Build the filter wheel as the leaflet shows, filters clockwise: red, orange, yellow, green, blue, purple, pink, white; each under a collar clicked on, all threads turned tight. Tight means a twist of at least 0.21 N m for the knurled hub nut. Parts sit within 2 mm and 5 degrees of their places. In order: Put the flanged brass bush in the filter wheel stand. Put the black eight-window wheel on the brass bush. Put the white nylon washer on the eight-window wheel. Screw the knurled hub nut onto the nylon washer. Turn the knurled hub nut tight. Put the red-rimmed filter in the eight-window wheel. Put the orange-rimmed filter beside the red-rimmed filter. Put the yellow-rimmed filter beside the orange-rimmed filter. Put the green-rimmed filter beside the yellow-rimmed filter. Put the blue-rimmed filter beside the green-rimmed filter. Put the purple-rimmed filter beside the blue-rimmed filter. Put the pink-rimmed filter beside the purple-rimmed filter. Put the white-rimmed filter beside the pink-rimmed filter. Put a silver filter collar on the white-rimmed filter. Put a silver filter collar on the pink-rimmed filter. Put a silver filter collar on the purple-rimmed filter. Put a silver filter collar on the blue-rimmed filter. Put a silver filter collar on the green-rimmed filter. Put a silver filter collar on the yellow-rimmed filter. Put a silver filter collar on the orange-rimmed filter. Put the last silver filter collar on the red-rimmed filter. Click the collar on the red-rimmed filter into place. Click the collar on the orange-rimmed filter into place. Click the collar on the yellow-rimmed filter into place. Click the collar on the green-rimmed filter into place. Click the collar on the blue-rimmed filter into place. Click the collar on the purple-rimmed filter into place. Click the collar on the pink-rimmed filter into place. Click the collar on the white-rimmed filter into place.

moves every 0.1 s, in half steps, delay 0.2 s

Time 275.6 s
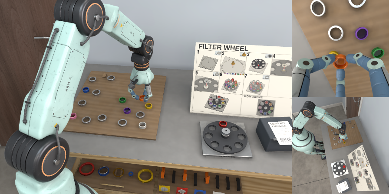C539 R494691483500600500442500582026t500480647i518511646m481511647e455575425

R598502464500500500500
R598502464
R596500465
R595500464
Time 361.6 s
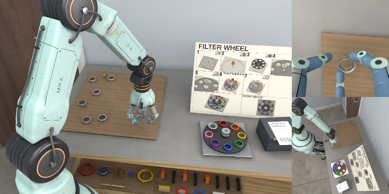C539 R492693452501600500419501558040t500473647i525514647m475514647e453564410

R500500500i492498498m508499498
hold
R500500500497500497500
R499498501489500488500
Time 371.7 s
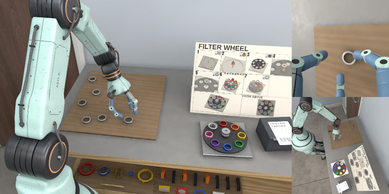C539 R477692463530592476428539558058t500463647i531519646m468519647e440570425

R500496500522500529500
R500498497522500529500
R501498499522500526500
R501498501515500516500
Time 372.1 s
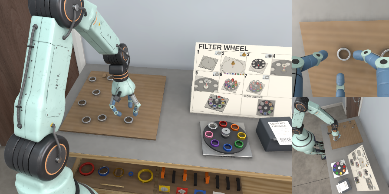C539 R477692463510599492423513562058t500463647i531519646m468519647e444565417

hold
hold
hold
R499508499t500505500i496497500m504497500
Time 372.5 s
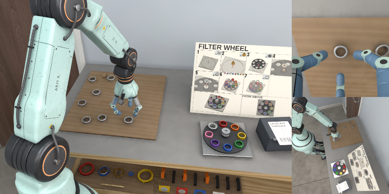C539 R477691464500600500422500563058t500463647i531519646m468519647e447564414

R497514500
R499510501t500505500m504498500
hold
Rt500505499i494497499m506497499
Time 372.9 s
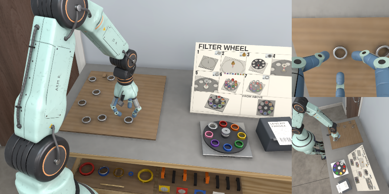C539 R476693464500600500422500563050t500467647i528517646m471516646e447564415

Rt500502499i498499499m502499499
R500506500t500499500i500499500m501499500
R500530500t500498501i502501501
R501554499
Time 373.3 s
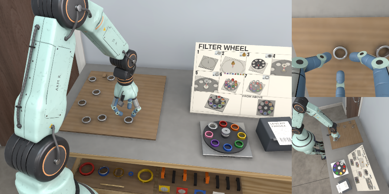C539 R477693464500600500422500563042t500471646i525515646m475515646e447565415

R501552499
R500534500500500500500
R499516499
hold
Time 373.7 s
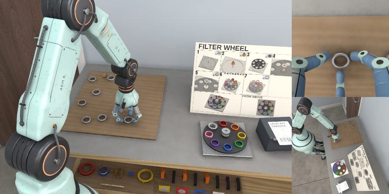C539 R477703463500600500422500563045t500469647i527515647m474515646e450569420

hold
Rt500506500i496497500m504498500
hold
hold
Rt500506499i496497500m504498500
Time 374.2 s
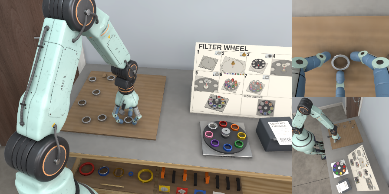C539 R477704463500600500422500563044t500470647i526515647m474515646e451570421

Rt500506499i496498500m504498500
Rt500501500i499500500m501500500
Rt500504499i494497498m505497498
Rt500508496i488495495m511494495
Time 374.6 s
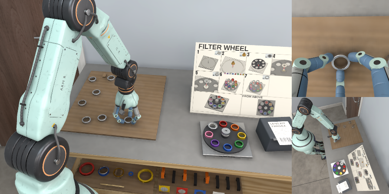C539 R477704463500600500422500563035t500476647i523513647m478513647e451570421

Rt500511495i485492493m514492493
hold
Rm513493494
hold
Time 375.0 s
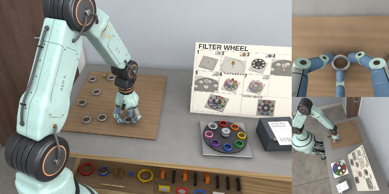C539 R477704463500600500422500563032t500476646i521512646m479512646e451570421

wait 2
R500500500
R500492500
R500480500
R501462499
R511448498
R543448487500496500500
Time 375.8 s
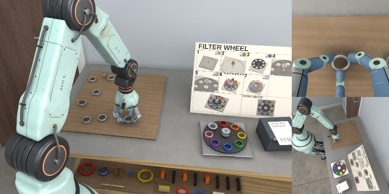C539 R477702463500600500422500563032t500476646i521512646m479512646e450569420

R576458479499492501500
R596476474499490501500
R604494471500488500500
R604500471500488500500
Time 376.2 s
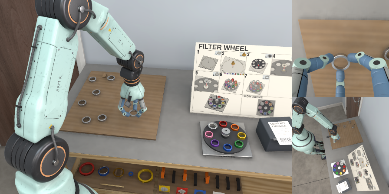C539 R485692461500600500420500560032t500476646i521512646m479512646e451565413

R604500468499490499500
R604500468500490497500
R604502471500490497500
R606502470500490500500
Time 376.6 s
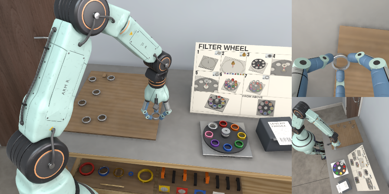C539 R508690454499600500415499553032t500476646i521512646m479512646e462568412

R606502470500490500500
R604500471500490497500
R602500471500490497500
R593500474499490499500
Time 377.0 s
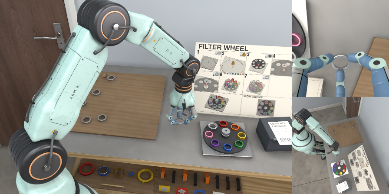C539 R532691447499600500412499547032t500476646i521512646m479512646e474574410

R579502479500490500500
R559502484501488499500
R539500489500490497500
R516500493499494499500
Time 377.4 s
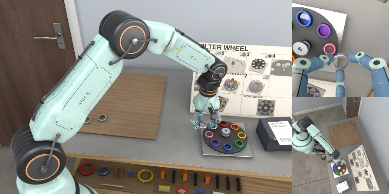C539 R551691441499600500408499540032t500476646i521512646m479512646e486582408

Rm514494494
hold
hold
R501512501501500499500
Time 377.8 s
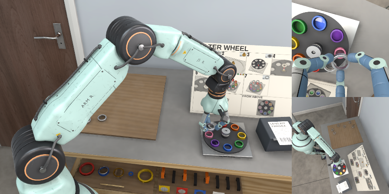C539 R556691439499600500406499535032t500476646i521512646m479512646e489585408

R501526501
R501536501
R500540500
R500534500
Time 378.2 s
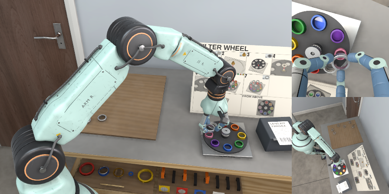C539 R557694439500600500406500535032t500477646i522512646m479513646e489586408

R500520500
R500508500
R500502500i486493494m513492494
hold
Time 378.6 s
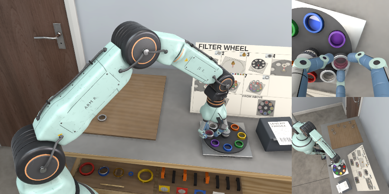C539 R557701440500600500406500535032t500477646i522512646m479513646e491589409

hold
Rt500505498i493496497m507496497
Rt500501500i500499500m501500500
Rt500498500i502501500m498502500
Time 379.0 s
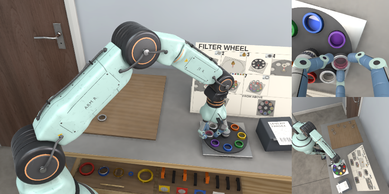C539 R557701440500600500406500535032t500477646i521512646m479512646e491589409

Rt500496500i503502500m497502500
Ri503502500
Ri502501500m498501500
Rt500498500
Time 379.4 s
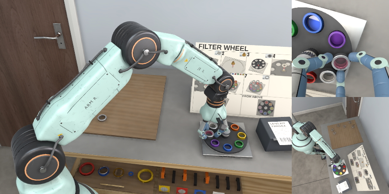C539 R557701439500600500406500535038t500473646i524514646m477514646e491589409

Rt500498500m498501500
R500490500i501501500
R500474500
R493462501t500499500
R480456505
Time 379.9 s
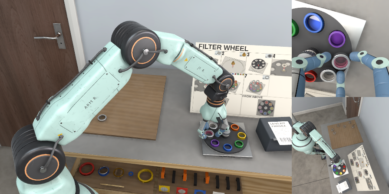C539 R557699440500600500406500535044t500470646i526515646m474515646e491589409

R454462512500502500500
R422480518499506501500
R400494522499508501500
R394498524500508500500
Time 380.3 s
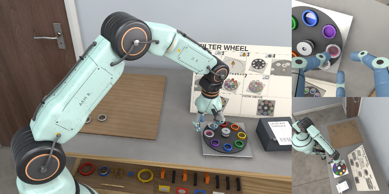C539 R549691441500600500407500536045t500470646i526515646m474516646e485582408

R393500526500508500500
R393500526499508501500
R393500526499508501500
R394500524500508503500
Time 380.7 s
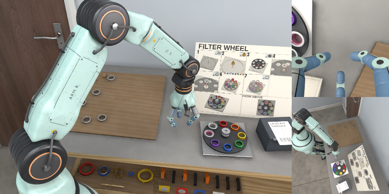C539 R526691447501600500409501542045t500470646i526515646m474516646e472573410

R394500524501508501500
R394500524501510501500
R394500524500510503500
R393500526499508501500
